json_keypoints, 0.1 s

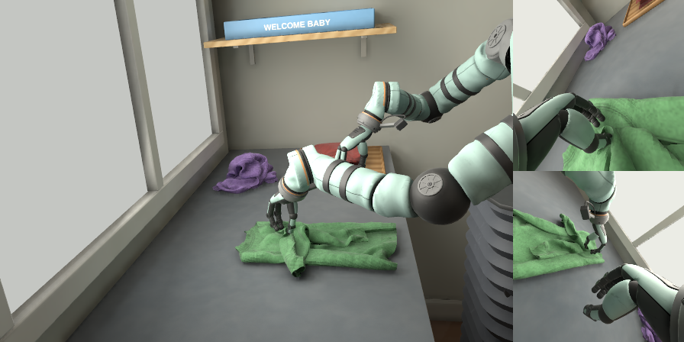R 445 -131 892, 1 0 -100, 91 42 1, 22, tips 13 22 104, 18 57 106, 3 56 105. L 602 25 810, 0 0 -100, -77 64 0, 22, tips 13 -22 104, 18 -57 105, 3 -57 105. Base. Camera 438 987 1290, 21 -92 -32, -98 -19 -9
{"right": {"points": [443.9, -130.6, 1011.7, 425.5, -139.4, 891.6, 463.7, -121.8, 891.8], "thumb": [12.8, 21.9, 104.4], "index": [17.6, 56.7, 105.6], "middle": [3.1, 56.4, 105.3]}, "left": {"points": [602.5, 24.3, 929.7, 586.0, 38.4, 809.8, 618.4, 11.3, 809.6], "thumb": [12.8, -22.4, 104.2], "index": [17.8, -57.3, 105.1], "middle": [3.4, -57.1, 105.0]}, "base": [0.0, 0.0, 0.000]}

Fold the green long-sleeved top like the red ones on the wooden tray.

{"right": {"points": [443.9, -130.4, 1011.7, 425.3, -139.2, 891.6, 463.8, -121.5, 891.8], "thumb": [12.8, 21.7, 104.4], "index": [17.6, 56.4, 105.9], "middle": [2.7, 55.9, 105.1]}, "left": {"points": [602.4, 24.3, 929.7, 585.4, 38.9, 809.8, 618.9, 10.8, 809.6], "thumb": [12.8, -21.4, 104.2], "index": [17.7, -57.8, 104.9], "middle": [3.7, -57.6, 105.1]}}
